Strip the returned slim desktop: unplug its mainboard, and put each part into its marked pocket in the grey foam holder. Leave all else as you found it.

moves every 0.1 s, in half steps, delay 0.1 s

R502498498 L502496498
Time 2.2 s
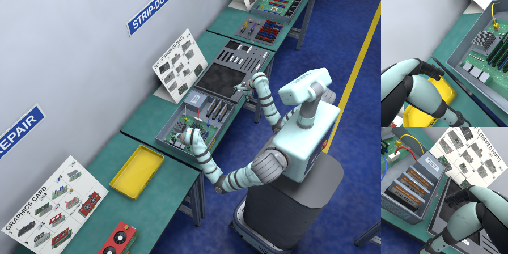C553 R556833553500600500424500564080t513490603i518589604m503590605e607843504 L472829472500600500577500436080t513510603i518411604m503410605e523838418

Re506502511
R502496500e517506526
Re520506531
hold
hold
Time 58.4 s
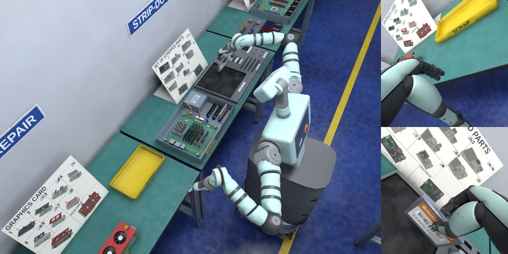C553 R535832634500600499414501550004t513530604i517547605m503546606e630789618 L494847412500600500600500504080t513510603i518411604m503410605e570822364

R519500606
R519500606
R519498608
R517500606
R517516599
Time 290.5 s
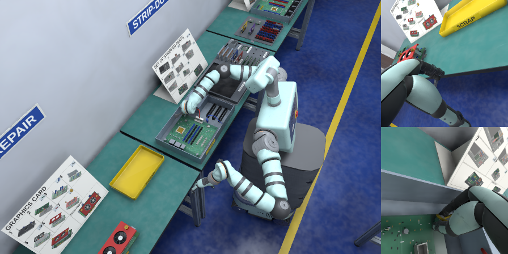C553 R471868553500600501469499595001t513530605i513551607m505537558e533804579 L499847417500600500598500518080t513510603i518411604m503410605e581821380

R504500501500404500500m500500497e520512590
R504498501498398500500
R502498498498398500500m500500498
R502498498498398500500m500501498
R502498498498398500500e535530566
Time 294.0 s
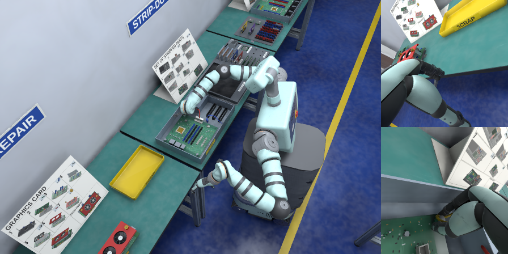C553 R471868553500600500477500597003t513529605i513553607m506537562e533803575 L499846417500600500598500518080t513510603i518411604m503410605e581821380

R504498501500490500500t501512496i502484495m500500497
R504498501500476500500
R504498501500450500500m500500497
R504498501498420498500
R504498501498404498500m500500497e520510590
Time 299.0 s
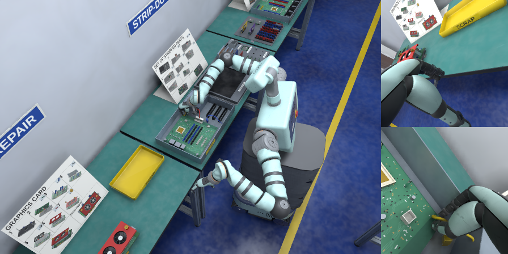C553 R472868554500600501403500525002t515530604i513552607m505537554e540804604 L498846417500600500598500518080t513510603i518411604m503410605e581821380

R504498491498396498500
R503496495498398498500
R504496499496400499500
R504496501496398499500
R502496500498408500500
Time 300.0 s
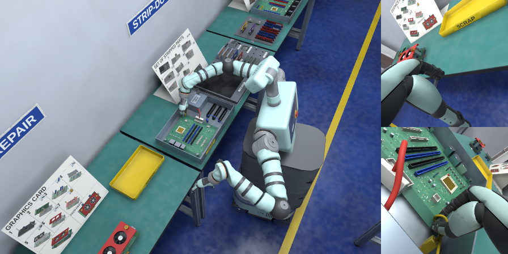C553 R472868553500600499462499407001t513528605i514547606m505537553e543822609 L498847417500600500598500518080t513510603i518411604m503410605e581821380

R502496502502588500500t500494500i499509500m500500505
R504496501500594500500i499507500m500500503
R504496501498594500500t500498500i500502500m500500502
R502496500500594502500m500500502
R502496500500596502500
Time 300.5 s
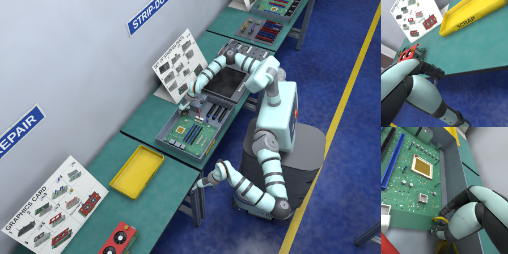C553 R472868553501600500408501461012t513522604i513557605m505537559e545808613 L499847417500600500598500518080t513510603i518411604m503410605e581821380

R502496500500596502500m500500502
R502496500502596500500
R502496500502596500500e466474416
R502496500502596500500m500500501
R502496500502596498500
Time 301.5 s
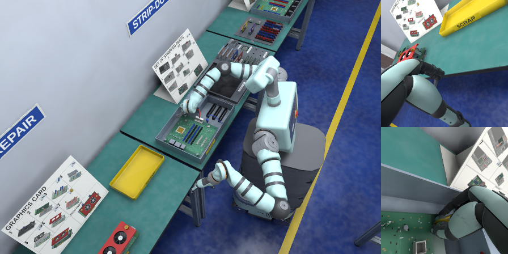C553 R471868553500600500469500595009t513524605i513555606m505537562e533799576 L498847417500600500598500518080t513510603i518411604m503410605e581821380

R504498501500508500500t500506500i500496499
R504498499t500506499
Rt500503499i501493498
Rt500506498i502488497m500500499
Rt500510497i503484496m500500497
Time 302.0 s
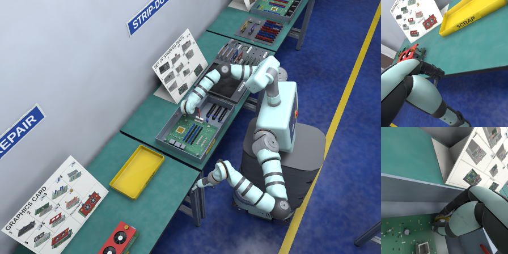C553 R472868553500600500477500597005t513528605i512554607m505537563e533799574 L498847417500600500598500518080t513510603i518411604m503410605e581821380

Rt500512496i503482495
R502498500500488500500m500500497
R502498500500470500500m500500497
R502498502500442500500
R502500502500416500500m500500497
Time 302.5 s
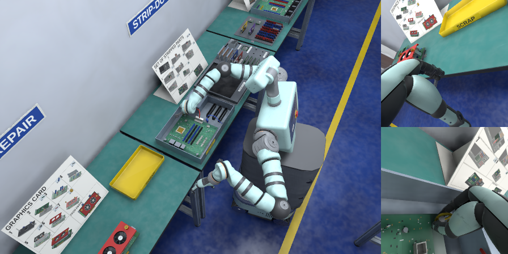C553 R472868553500600500467500594001t514530604i513551607m505537559e533799577 L498847417500600500598500518080t513510603i518411604m503410605e581821380

R504498501498404500500
R504498501498400500500t500511497m500500498
R502500500498398500500m500500498e529526588
R504500499500398500500m500500498
R504500499500398500500i502484494m500500498
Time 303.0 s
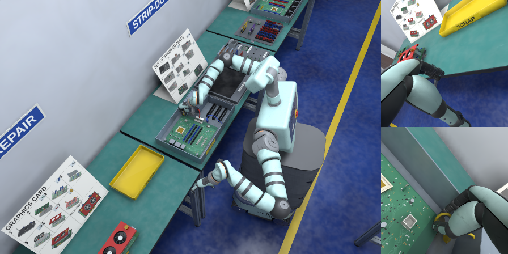C553 R471868553500600500406500534001t514530604i513550607m505537555e540801601 L498846417500600500598500518080t513510603i518411604m503410605e581821380

R504500501498398500500m500501498
R504500501498398500500
R504500501498398500500
R502500500498400500500
R502500500498402500500
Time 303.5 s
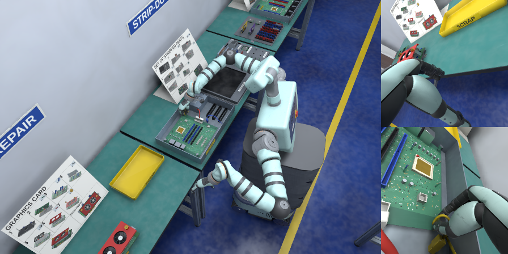C553 R472868553500600501419501442001t512530604i513550606m505538553e546811613 L498847417500600500598500518080t513510603i518411604m503410605e581821380

R504498499496420499500
R504500499496448499500
R504500499498484500500t501509497i502489496m500499501
R506498499500518498500t501501499i501498499m500497504
R504498501500554498500t501495499i500506499m500499508
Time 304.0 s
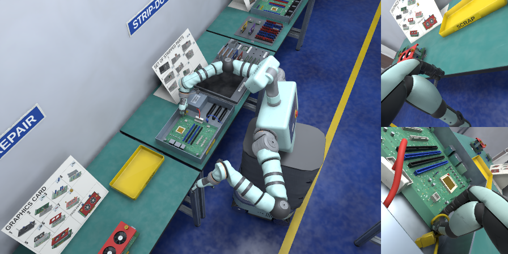C553 R471868553499600500464499407002t512529605i513549606m505538553e543821609 L498847417500600500598500518080t513510603i518411604m503410605e581821380

R504500503500580500500t501494500i499507499m500500505
R504498501500592500500t501494500i499507499m500500503
R504496501500596500500t500497500m500500502e499428494
R504496501500594502500t500499500i500501500
R502496500500594502500m500500502
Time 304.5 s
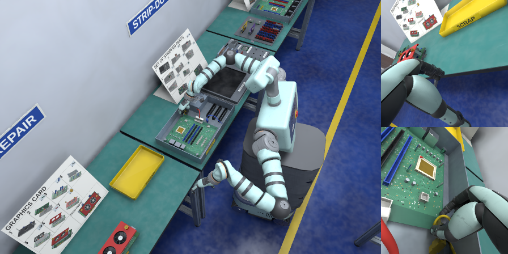C553 R472868553501600501412501453011t513522604i513556605m506536560e545808613 L499846417500600500598500518080t513510603i518411604m503410605e581821380

R500496500500596500500m500500502
R502496500500596500500m500500502
R502496500502596500500m499501502e467472420
R502496500504596501500
R502496500504596501500
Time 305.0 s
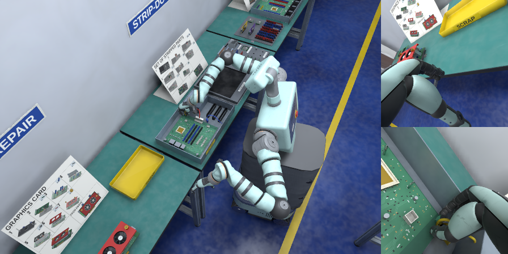C553 R472868553501600499408501540011t513522604i513556605m505536562e539799599 L498847417500600500598500518080t513510603i518411604m503410605e581821380

R504496501502594500500t500501500
R504496501502582500500t500505500i500497500m501500500
R504496501502566498500
R504496501500544498500i500497500
R504496499500526500500t500504500i500496500
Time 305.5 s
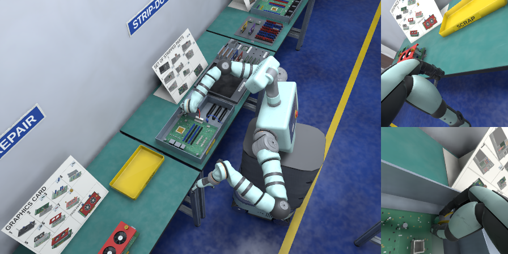C553 R471868553500600500465500594008t513525604i513555605m505537563e534797577 L498847417500600500598500518080t513510603i518411604m503410605e581821380

R504498499500514500500t500505500i500496500
Rt500505500i500496500
Rt500506500i501495500
Rt500506500i500499500
Rt500504499i501496499
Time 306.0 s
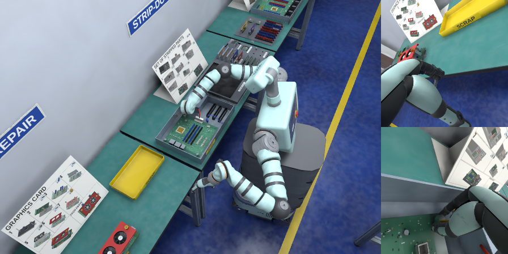C553 R472868553500600500477500597004t513528605i513553606m506537563e533798573 L499847417500600500598500518080t513510603i518411604m503410605e581821380

Rt500509497i501490497m500500498
R502498502500496500500t501513496i502486496m500500497
R502498502500482500500t501513496i502486496
R503498505500460500500t501513496m500500497
R503498505500432500500t501513496i502486496
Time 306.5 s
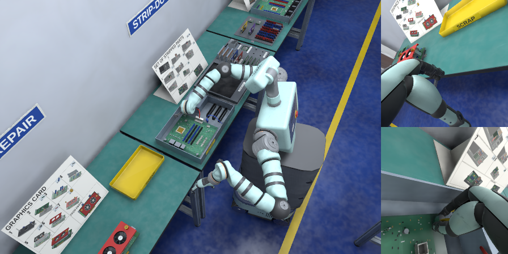C553 R472868553500600500471500596002t512530605i513551606m506537560e533798574 L498847417500600500598500518080t513510603i518411604m503410605e581821380

R502498502498410500500m500500497
R502498502498400500500t502514495
R502498500498398500500m500500497e528518593
R502500500498398500500
R502500500498398500500m500500498
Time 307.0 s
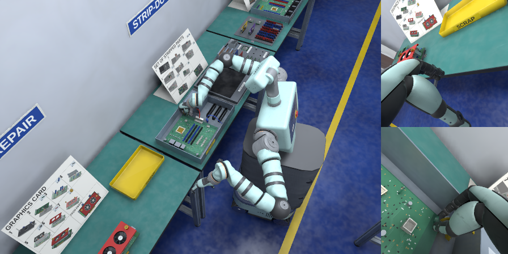C553 R472868553501600500411500545001t511530605i513551606m506537557e538798597 L499846417500600500598500518080t513510603i518411604m503410605e581821380

R502500500498398500500m500500498
R502500500498398500500m500500498
R502500500498398502500m500500498
R502500500498398502500m500501498
R502500500498398500500
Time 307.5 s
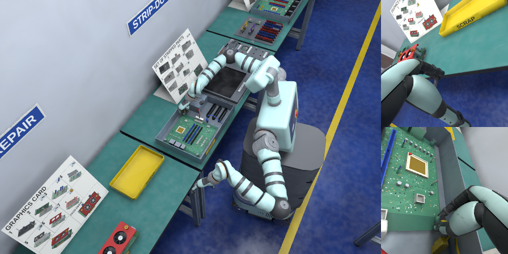C553 R472868554500600501412501452001t511530605i513551606m506537554e545808613 L499846417500600500598500518080t513510603i518411604m503410605e581821380

R502500498498406500500
R504500499496430499500
R505498497496460499500m500500501
R505500497498498500500t502507498i501493497m500498503
R504500499500532498500t502498500i500501499m500497505
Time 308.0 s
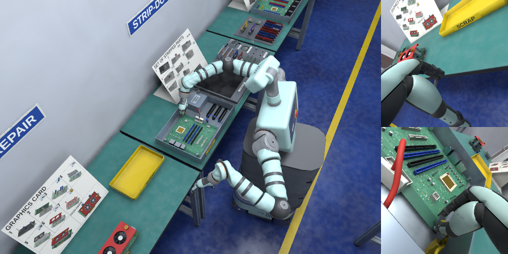C553 R471868554499600500465499406002t511529605i513550606m506538552e543820609 L498847417500600500598500518080t513510603i518411604m503410605e581821380

R504498501502564498500t502494500i499506500m499500506e513458525
R504498501502588500500t503494500i500506500m499500504
R504498501500596502500t503495500i500506500m500500503
R504496499498594502500t501498500i500502500m500500502
R502496498498594500500m500500502
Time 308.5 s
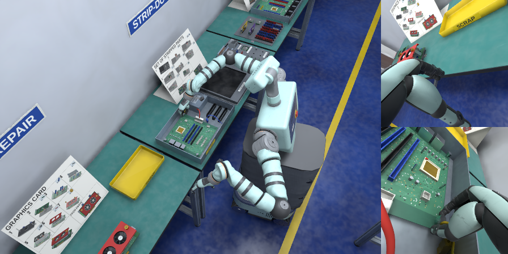C553 R471868553500600501417501444010t513523605i513556606m505536559e545807613 L499847417500600500598500518080t513510603i518411604m503410605e581821380

R502496500500596500500m500500502
R500496502502596502500m500500502
R500496500502596502500
R502494500502596500500
R504496501502596500500e470482406
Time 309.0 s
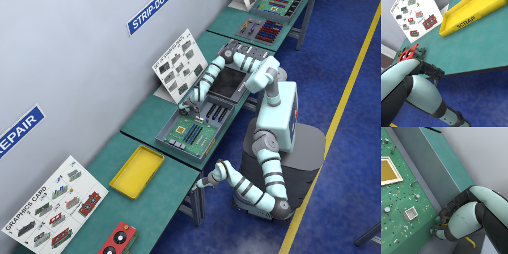C553 R471868553500600499405500530011t513522605i513557606m505536562e540797600 L498847417500600500598500518080t513510603i518411604m503410605e581821380

R504496501502596500500
R504494501502590498500t499505500i500495500
R504496499502574498500t499506500i500494500
R502496498502556500500t500506500i501494500
R504496501500538500500t500506500i501494500
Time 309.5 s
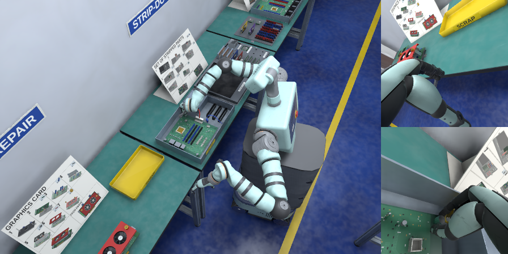C553 R471868553500600500459500591006t513525605i513553606m505536562e534795578 L498847417500600500598500518080t513510603i518411604m503410605e581821380

R504496501500522498500t500506500i500498500
Rt500504499i500495499
Rt501509497i501490497m500500499
Rt501513495i502485495m500500497
Rt502514495i503485495
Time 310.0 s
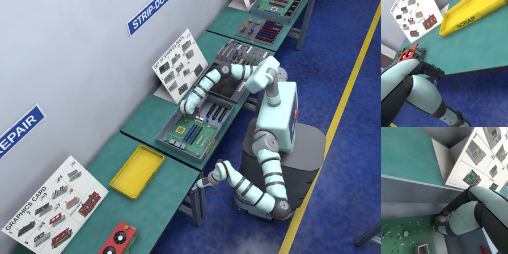C553 R471868553500600500477500597001t512529605i513550606m505536562e533797572 L498847417500600500598500518080t513510603i518411604m503410605e581821380

Rm500500497
R504496501500496502500m500500497
R504496501500482502500t501513496
R502496500500460500500
R502498500500432500500m500500497
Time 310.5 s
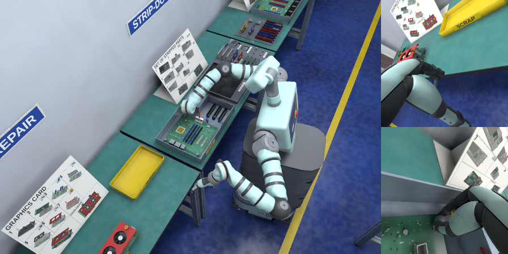C553 R472868553500600500471500596001t513530605i515550606m505537557e534796574 L498847417500600500598500518080t513510603i518411604m503410605e581821380

R504498501498410500500
R504498501498402498500
R504498501498400500500m500500498e526514593
R504498501498398500500
R504498499498398500500
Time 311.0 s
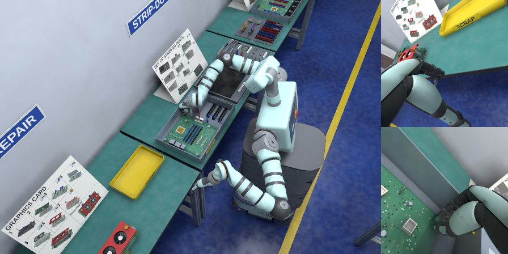C553 R471868553500600500410500544001t511530605i515550606m505537554e539796596 L498847417500600500598500518080t513510603i518411604m503410605e581821380

R504498501498400500500m500501499
R504498501498400500500
R504498501498402500500
R504498501498404500500
R502498500498402500500
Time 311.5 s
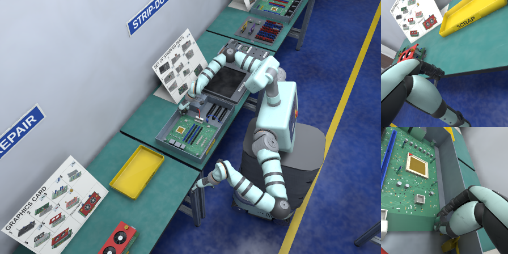C553 R472868553500600501412501452001t510530605i515550606m505538553e545805612 L498847417500600500598500518080t513510603i518411604m503410605e581821380

R502498500498404500500
R504498499498428500500
R504498499498458500500
R504498499500496500500t503508498i500492497m500500502
R504498501502530500500t502499499i499501499m500498506
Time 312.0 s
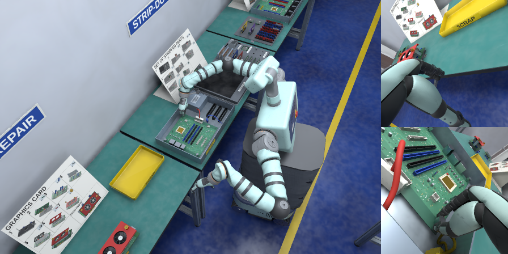C553 R471868553500600499465499406001t510529605i515549606m505538553e542819608 L498847417500600500598500518080t513510603i518411604m503410605e581821380

R504498501502562500500t503494499i499507499m500500507e516458524
R504498501502586500500t503494499i499507499m500500506
R504496501502594500500t502494500i498507500
R504498501500594502500t500497500i499503500
R502498500500594502500m500500502
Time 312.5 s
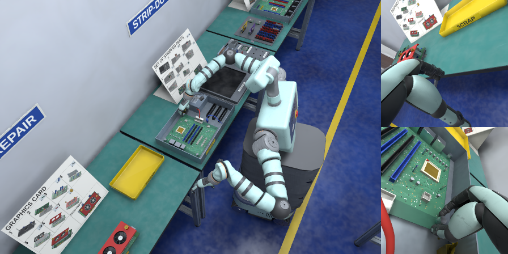C553 R472868553501600501418501442010t513523604i513556605m506537561e545806612 L499846417500600500598500518080t513510603i518411604m503410605e582821380

R502496500500594502500
R502494502502596502500
R502494502502596502500
R502496500502596500500
R502496500502596500500e471482404
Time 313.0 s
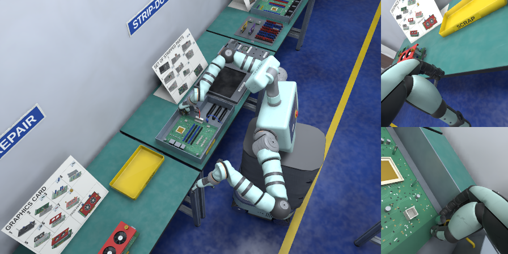C553 R472868553500600499404500528012t513522604i513557605m506537562e540795599 L498847417500600500598500518080t513510603i518411604m503410605e581821380

R502496500504594501500
R504496501504590499500t500503500i500497500
R504494501502576498500t500504500i500496500
R504494501502560500500t500504500i500496500
R504496501502538500500t500503500i500496500
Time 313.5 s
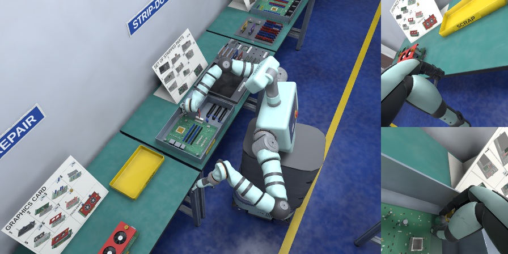C553 R471868553500600500458500591009t513524604i513554605m506537562e535793576 L498847417500600500598500518080t513510603i518411604m503410605e581821380

R504496501500522500500t500503500i500496500
R504496501500510500500t500503500i500499500
Rt500503500i500501500
Rt500503500
Rt500502500
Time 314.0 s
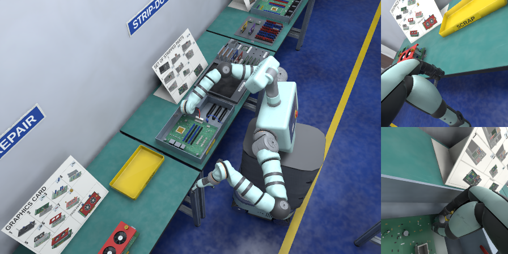C553 R471868553500600500477500597003t513528604i513552606m506537562e534795571 L498847417500600500598500518080t513510603i518411604m503410605e581821380

Rt500503499i501495499
Rt500506498i501490498m500500497
R504498503500490500500t501510497i502487496
R502498502500476500500
R502498502500452500500m500500497
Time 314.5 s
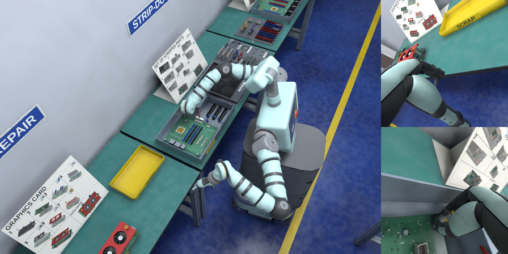C553 R472868553500600500474500597001t513530604i513550605m506537560e534795571 L498847417500600500598500518080t513510603i518411604m503410605e581821380

R504498503500424500500
R504498501498408500500m500500497
R502498500498402500500m500500497
R502498500498402500500e525514589
R504498501500402500500
